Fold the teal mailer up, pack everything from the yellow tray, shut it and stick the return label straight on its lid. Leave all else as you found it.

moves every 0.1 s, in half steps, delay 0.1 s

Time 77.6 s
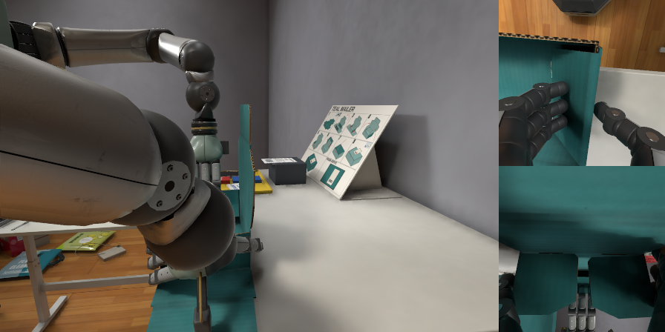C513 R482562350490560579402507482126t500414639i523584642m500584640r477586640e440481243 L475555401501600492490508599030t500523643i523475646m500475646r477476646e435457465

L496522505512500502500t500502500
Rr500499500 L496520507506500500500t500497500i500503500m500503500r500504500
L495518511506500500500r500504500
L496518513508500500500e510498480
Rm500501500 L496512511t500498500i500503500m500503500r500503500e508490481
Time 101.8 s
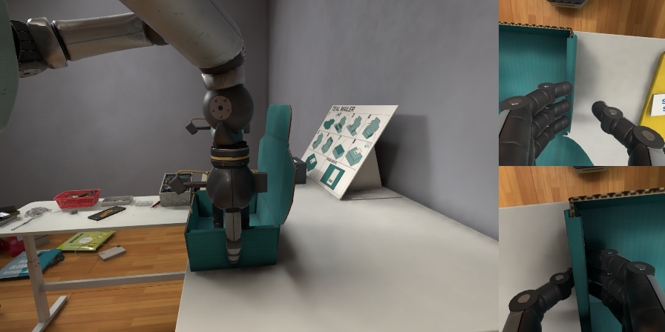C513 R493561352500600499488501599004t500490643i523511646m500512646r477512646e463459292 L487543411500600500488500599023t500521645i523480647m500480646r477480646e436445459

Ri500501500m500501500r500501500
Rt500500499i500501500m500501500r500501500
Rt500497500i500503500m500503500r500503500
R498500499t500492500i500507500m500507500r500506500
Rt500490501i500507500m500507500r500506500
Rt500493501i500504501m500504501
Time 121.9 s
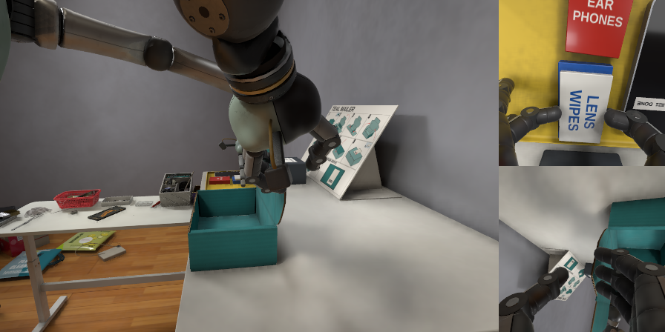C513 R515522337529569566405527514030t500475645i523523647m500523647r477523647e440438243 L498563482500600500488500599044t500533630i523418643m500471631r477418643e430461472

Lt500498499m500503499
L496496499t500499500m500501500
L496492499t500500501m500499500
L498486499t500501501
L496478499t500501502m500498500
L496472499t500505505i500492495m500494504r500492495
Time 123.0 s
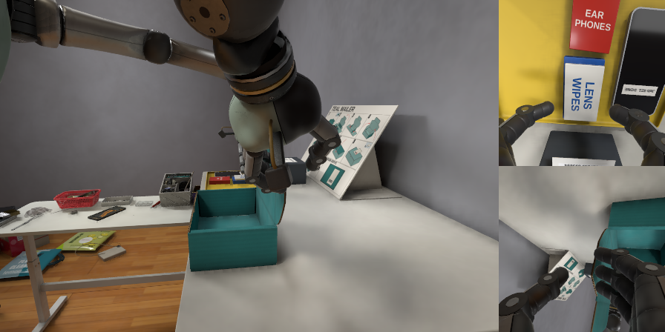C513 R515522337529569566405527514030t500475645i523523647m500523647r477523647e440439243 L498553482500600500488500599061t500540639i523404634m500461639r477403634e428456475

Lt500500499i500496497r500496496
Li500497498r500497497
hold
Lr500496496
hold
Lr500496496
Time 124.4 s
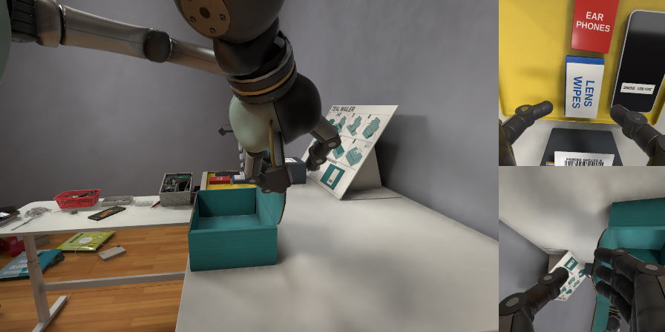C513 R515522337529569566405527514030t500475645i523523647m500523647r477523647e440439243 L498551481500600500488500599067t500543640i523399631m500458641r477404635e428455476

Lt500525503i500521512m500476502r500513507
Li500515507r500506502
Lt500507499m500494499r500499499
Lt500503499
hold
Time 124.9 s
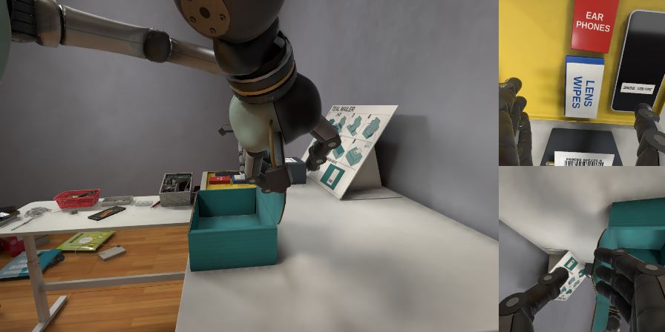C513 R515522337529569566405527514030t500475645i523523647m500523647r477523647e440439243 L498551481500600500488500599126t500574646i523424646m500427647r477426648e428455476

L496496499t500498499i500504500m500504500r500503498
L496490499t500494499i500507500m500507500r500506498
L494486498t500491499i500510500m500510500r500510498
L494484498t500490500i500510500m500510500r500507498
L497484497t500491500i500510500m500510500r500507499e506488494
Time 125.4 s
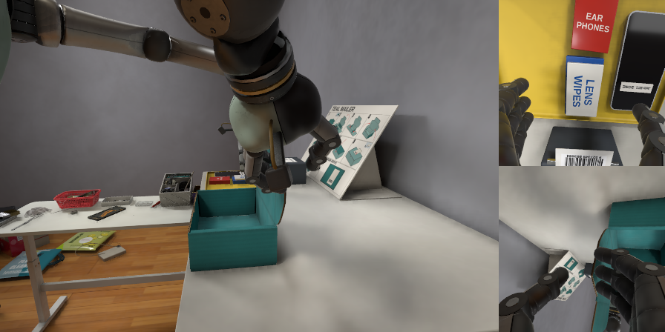C513 R515522337529569566405527514030t500475645i523523647m500523647r477523647e440439243 L497550481500600500488500599118t500569645i523434647m500433647r477434648e427454476

L497486497t500492500i500510500m500511500r500508500e506488494
L497488497t500493500i500511500m500511500r500510500e506490494
L496488499t500494500i500512500m500511500r500511500e506488494
L497486497t500493500i500512500m500511500r500511500
L494490498t500493500i500505500m500504500r500511500
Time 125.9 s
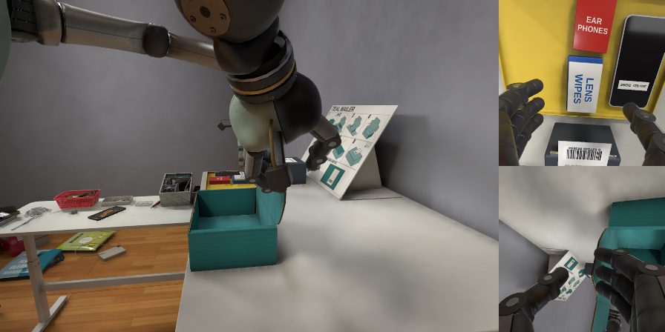C513 R515522337529569566405527514030t500475645i523523647m500523647r477523647e440438243 L497547481500600500488500599090t500558646i523450647m500450647r477447647e427450477

L496490499t500492499i500505500m500505500r500504500
L496490499t500491499r500504500
L497490497t500497500i500501500m500501500r500500499
L497490497t500499500i500503500m500503500r500504500
Li500501500m500501500r500501500
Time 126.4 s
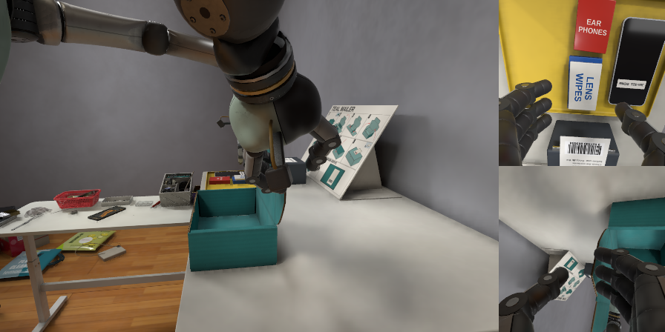C513 R515522337529569566405527514030t500475645i523523647m500523647r477523647e440439243 L497545481500600500488500599074t500548645i523457647m500457647r477457647e427449478

L496500499t500497500r500501500
L496504499t500498500
L496504499t500495500i500502500m500502500r500502500
L496504499t500499500i500499500m500501500r500501500
L496504499t500497500i500499500r500500499
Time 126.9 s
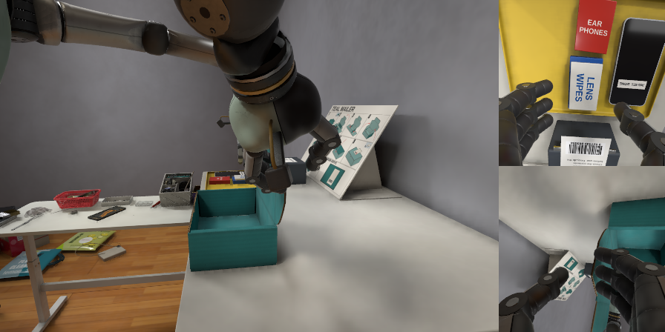C513 R515522337529569566405527514030t500475645i523523647m500523647r477523647e440439243 L497545480500600500488500599072t500547645i523458647m500458647r477458647e427449478

L498504499t500497500i500501500m500501500r500501500
L498502499t500499500i500499500m500499500r500499500
L496502499t500499500i500500499
Lt500499500i500499500
hold
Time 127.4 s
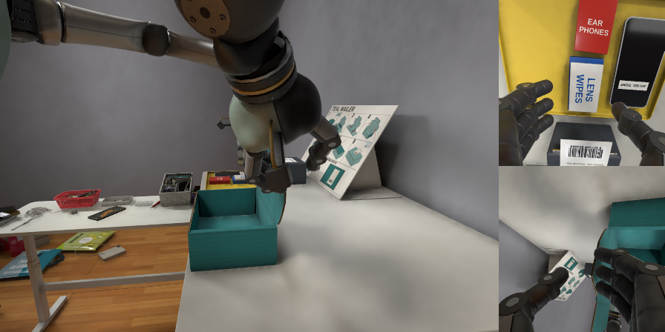C513 R515522337529569566405527514030t500475645i523523647m500523647r477523647e440439243 L497546480500600500488500599068t500544645i523458647m500458647r477459647e427449477

hold
L500530500i500501500
L502560501i500501500
L500568500
L499556502
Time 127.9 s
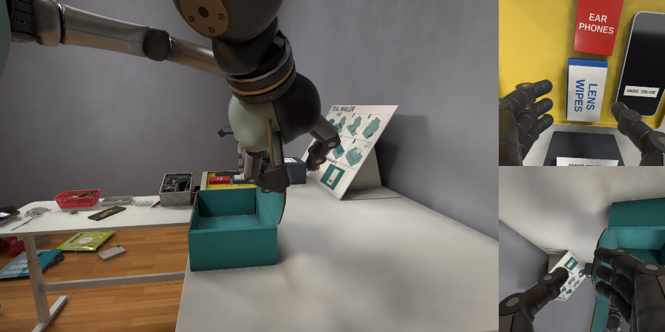C513 R515522337529569566405527514030t500475645i523523647m500523647r477523647e440439243 L497553480500600500488500599068t500544645i523458647m500458647r477458647e428453475

L498542501
L496528501
L496514499
hold
hold
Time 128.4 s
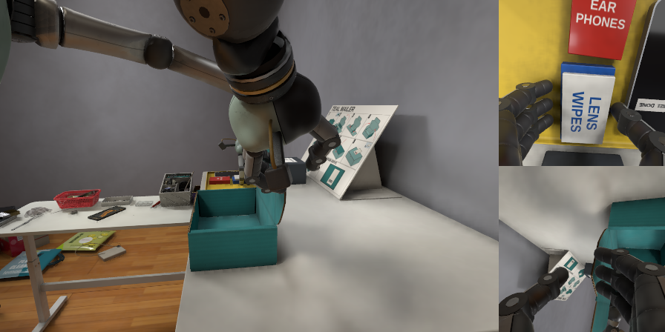C513 R515522337529569566405527514030t500475645i523523647m500523647r477523647e440438243 L497563481500600500488500599068t500544645i523458647m500458647r477458647e430460472

Lt500499500i500502500m500502500r500502500
L496500499t500495500i500505500m500505500r500505500
Lt500492500i500509500m500508500r500509500
Lt500489500i500511500m500511500r500510500
Lt500497500i500502500m500502500r500501500
Lt500491498i500504499m500505499r500504499
Lt500486497i500506499m500506499r500507499
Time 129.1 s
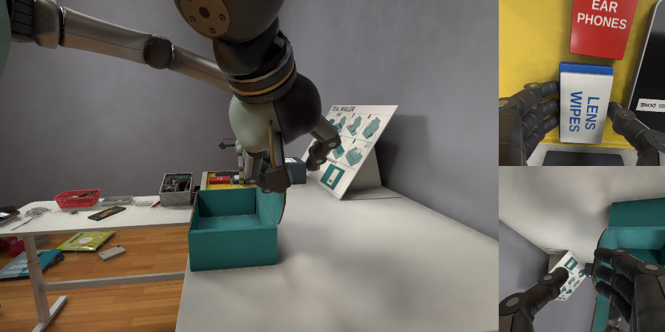C513 R515522337529569566405527514030t500475645i523523647m500523647r477523647e440439243 L498563481500600500488500599053t500537645i523466647m500466647r477466647e430460472

Lt500483496i500509499m500508499r500509499
L496498499t500485497i500509499m500508499
L496488499t500484497i500511499m500510499r500510499
L496472499t500484496
L497444495r500510498
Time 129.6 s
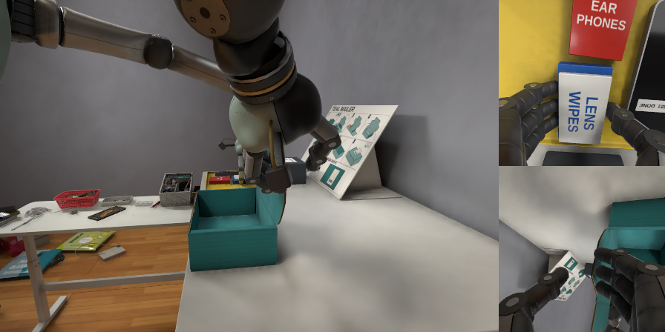C513 R515522337529569566405527514030t500475645i523523647m500523647r477523647e440439243 L497563481500600500488500599050t500534645i523467646m500467646r477467647e430459473

L491426487
L480434464e483458522
L468454442
L463472428e486478517
L463484424e493478510
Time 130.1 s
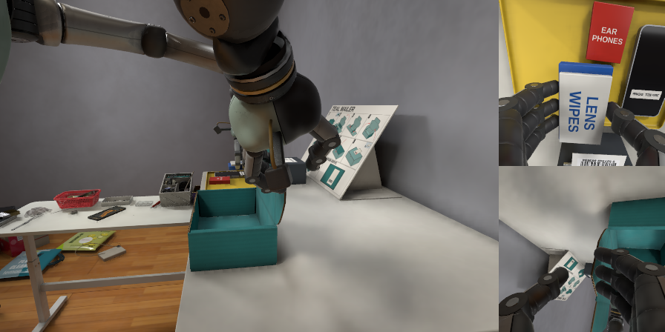C513 R515522337529569566405527514030t500475645i523523647m500523647r477523647e440439243 L495549475500600501488499599050t500535645i523467647m500467647r477467647e425450480

L461488421
L461488421
L461488421e503482497
L459490423e509478490
L461488421
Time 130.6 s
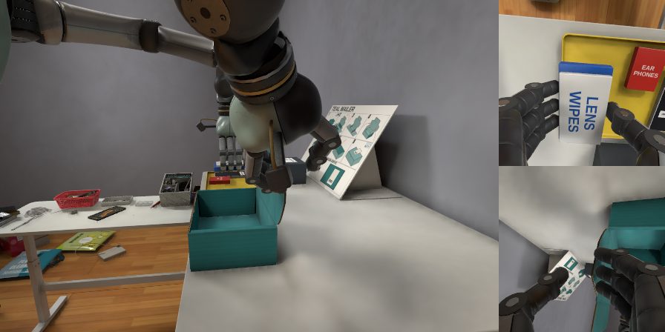C513 R515522337529569566405527514030t500475645i523523647m500523647r477523647e440439243 L484545453500600501488499599050t500535645i523467647m500467647r477467647e422445482

L466488420
L473492416e524490476
L482492415e535480461
L495494413e542486450
L506494414e544496446
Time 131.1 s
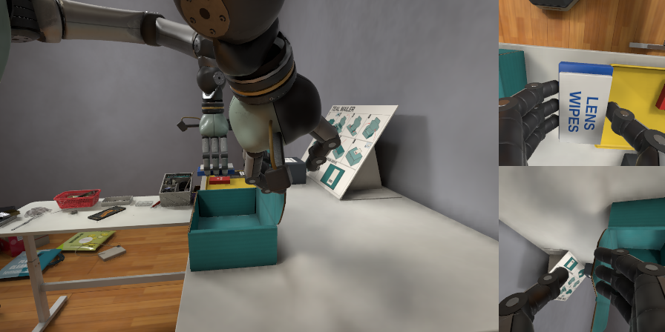C513 R515522337529569566405527514030t500475645i523523647m500523647r477523647e441439243 L476543431500600501488499599050t500535645i523467647m500467647r477467647e427441477

L515496417
L521498419498502499500
L521498417
L521498417
L521498417e537490419
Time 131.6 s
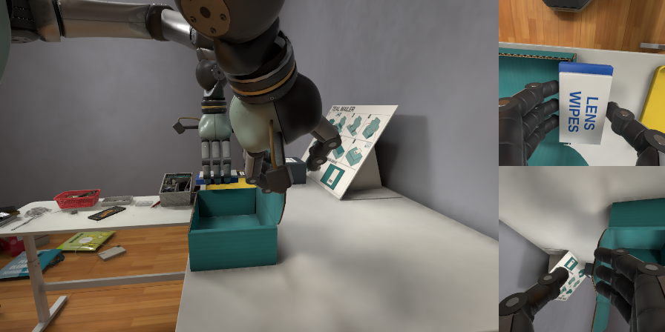C513 R515522337529569566405527514030t500475645i523523647m500523647r477523647e440439243 L480542410500600500489500599050t500535645i523467647m500467647r477467647e438442461

L521498417e534484416
L520496420e528494421
L517498424e523504424
L514500441
L511498457
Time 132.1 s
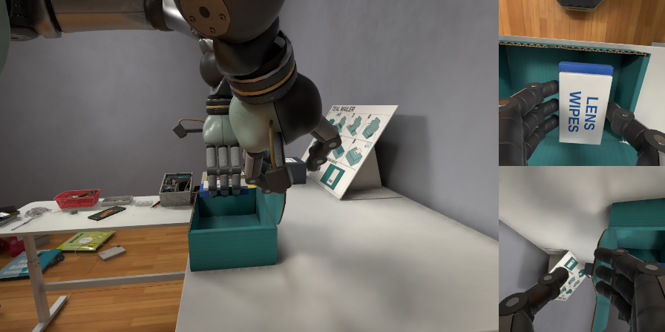C513 R515522337529569566405527514030t500475645i523523647m500523647r477523647e441438243 L486542387500600500489500599050t500535645i523467647m500467647r477467647e447440440

L505496478
L500498494
hold
hold
hold
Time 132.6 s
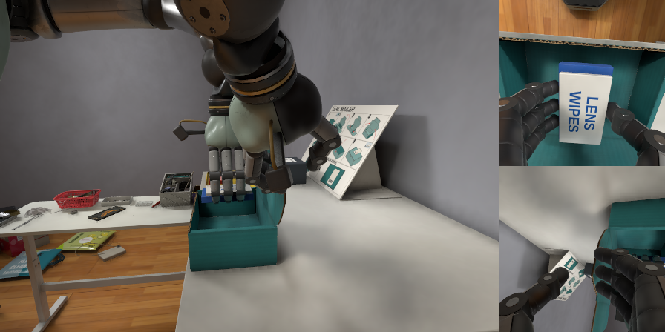C513 R515522337529569566405527514030t500475645i523523647m500523647r477523647e441438243 L489542379500600500489500599050t500535645i523467647m500467647r477467647e448441434

hold
L497498503
L498498506
hold
hold
hold
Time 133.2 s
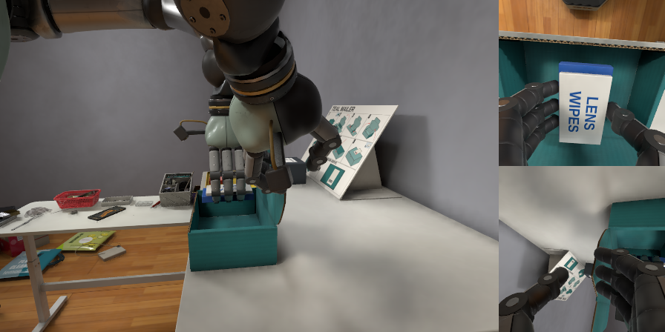C513 R515522337529569566405527514030t500475645i523523647m500523647r477523647e440438243 L489542380500600500489500599050t500535645i523467647m500467647r477467647e448441435

L501530502
L506564502
L505580504
L503572503
L499558502
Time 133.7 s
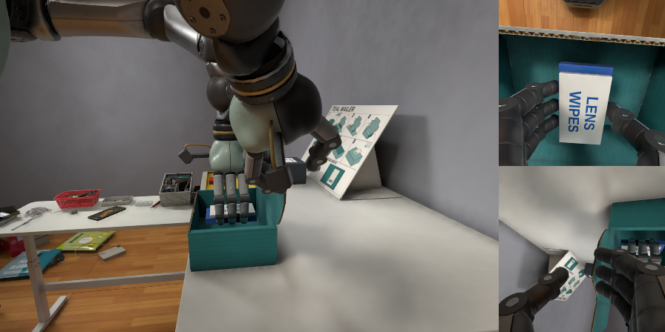C513 R515522337529569566405527514030t500475645i523523647m500523647r477523647e441438243 L490556380500600500489500599050t500535645i523467647m500467647r477467647e449448432

L498542501t500488498i500507499m500506499r500507499
L498520501t500496500i500503500m500502500r500502500
Lt500501500i500499500m500499500r500499500
L498498501500498500500
Li500499500m500499500r500499500
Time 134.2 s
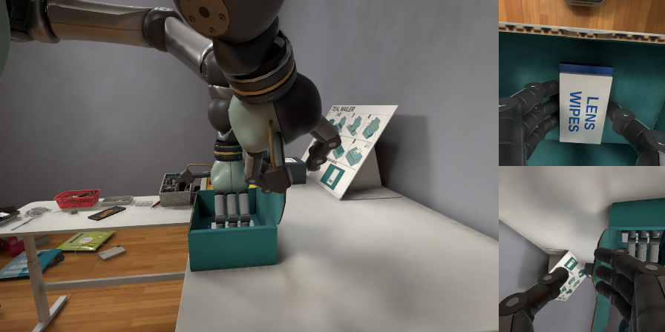C513 R515522337529569566405527514030t500475645i523523647m500523647r477523647e440438243 L490563380500600500489500599052t500536645i523467647m500467647r477467647e449455430

Lt500500499i500499500m500499500r500499500
Lt500502500i500496500m500497500r500497500
Lt500506500i500492500m500494500r500494500
Lt500506500i500492500
Lt500504500i500496500
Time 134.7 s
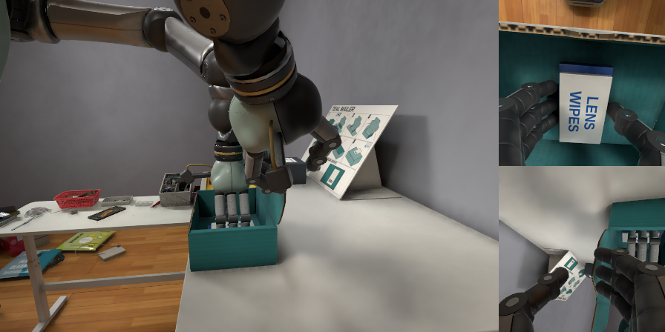C513 R515522337529569566405527514030t500475645i523523647m500523647r477523647e441438243 L490564380500600500488500599060t500540645i523462647m500462647r477462647e449455430

Lt500501500
Li500501500
L497496503
L497480503e503484497
L498458501
L497428503
L494412513
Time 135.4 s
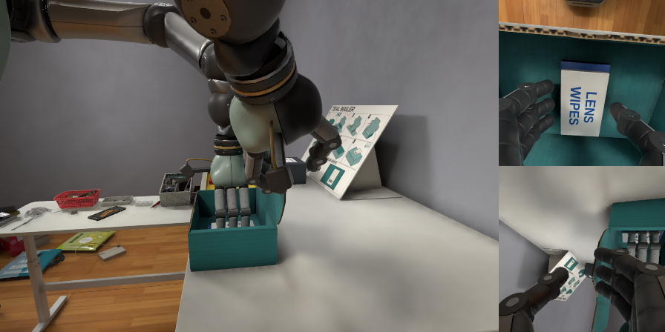C513 R515522337529569566405527514030t500475645i523523647m500523647r477523647e440439243 L491561380500600500488500599064t500542645i523459647m500460647r477460647e449451431

L485422541
L476446572
L472472592e475472580
L469490599
L469496599
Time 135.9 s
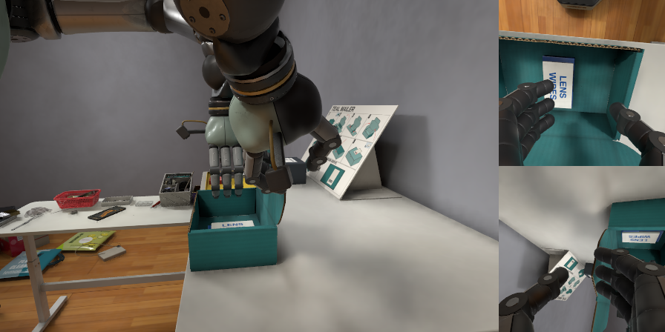C513 R515522337529569566405527514030t500475645i523523647m500523647r477523647e441438243 L487543393500600500488500599064t500542645i523460647m500460647r477460647e444440447

L469498599500502500500
L469496599
L469496599500502500500e454490569
L473498601
L477498602
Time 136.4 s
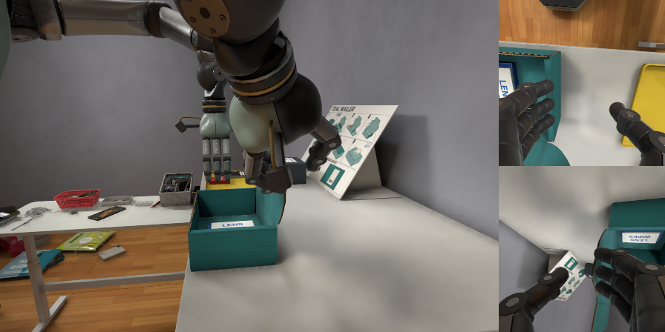C513 R515522337529569566405527514030t500475645i523523647m500523647r477523647e440439243 L479542420501600500489500599064t500542645i523460647m500460647r477460647e433438469

L481498603501502502500
L487498603
L493498605500502500500e459496538
L494498601e460496534
L496500603e464498529
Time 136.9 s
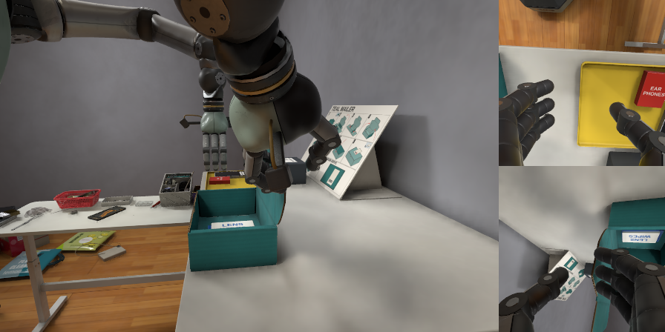C513 R515522337529569566405527514030t500475645i523523647m500523647r477523647e440439243 L475542448500600500491500600064t500542645i523460647m500460647r477460647e419437484

L496500601502502501500
L496500595
L497504585
L496514560
L496522532
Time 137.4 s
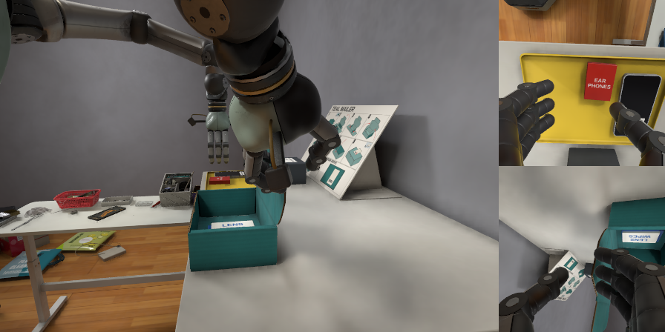C513 R515522337529569566405527514030t500475645i523523647m500523647r477523647e440439243 L475542472499600500492500600064t500542645i523460647m500460647r477460647e410438491

L496516511
L498504501
L499496498501500498500
hold
L498504499
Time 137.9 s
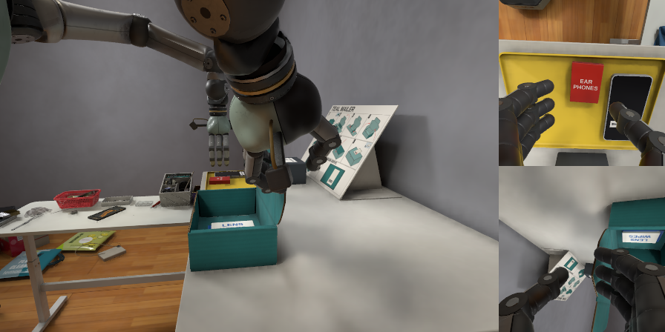C513 R515522337529569566405527514030t500475645i523523647m500523647r477523647e440439243 L475546479500600500492500600064t500542645i523460647m500460647r477460647e409439492

L495538503500502500500
L491570503
L491572503
L496550501
L498528493
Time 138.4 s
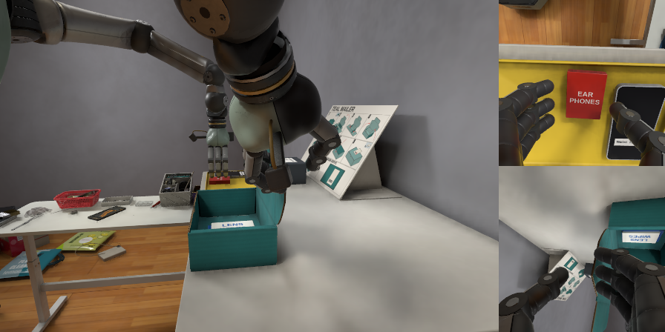C513 R515522337529569566405527514030t500475645i523523647m500523647r477523647e440439243 L473556479499600500493500600064t500542645i523460647m500460647r477460647e411445491

L499510483
L499502483
L497500489
L498498501
L496498511
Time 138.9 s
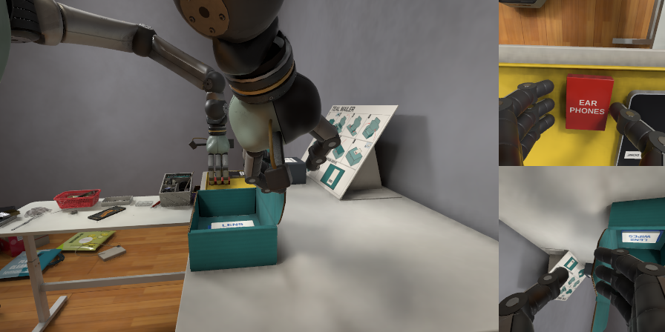C513 R515522337529569566405527514030t500475645i523523647m500523647r477523647e440439243 L474562477500600500493500600064t500542645i523460647m500460647r477460647e413448490

L496504511
L498510506
L498508501500502500500
hold
hold
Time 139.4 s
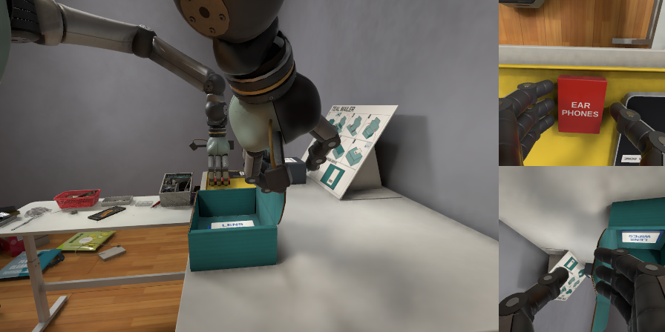C513 R515522337529569566405527514030t500475645i523523647m500523647r477523647e440439243 L473563479500600500493500600064t500542645i523460647m500460647r477460647e413448490

Lt500498500i500502500m500502500r500502500
Lt500495500i500505500m500505500r500505500
Lt500491500i500509500m500509500r500509500
Lt500489500i500511500m500511500r500510500
Lt500496500i500502500m500502500r500502500
Lt500491498i500504499m500504499r500504499
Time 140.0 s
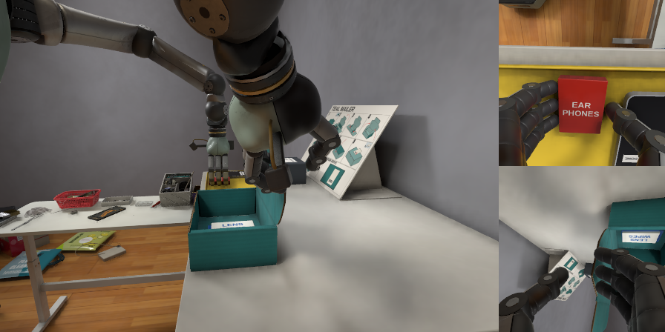C513 R515522337529569566405527514030t500475645i523523647m500523647r477523647e440439243 L473563478500600500494500600051t500535645i523466647m500467647r477467647e413448490

L498502501t500485496i500507498m500507498r500507498
Lt500484496i500508498m500508498r500509498
L498498499t500484496i500510498m500510498r500510498
L498488501i500509499
L499472498m500509499
L500440487r500509499
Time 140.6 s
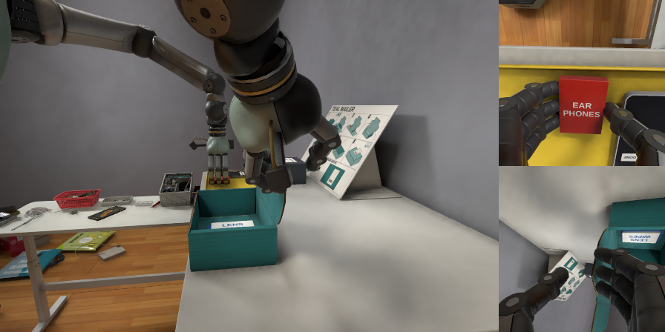C513 R515522337529569566405527514030t500475645i523523647m500523647r477523647e440439243 L473562479500600500494500600047t500533644i523468646m500468646r477469646e412448490

L498416472
L499428441500498500500
L501454408e527476479
L504474392e541480469
L504480390500498500500
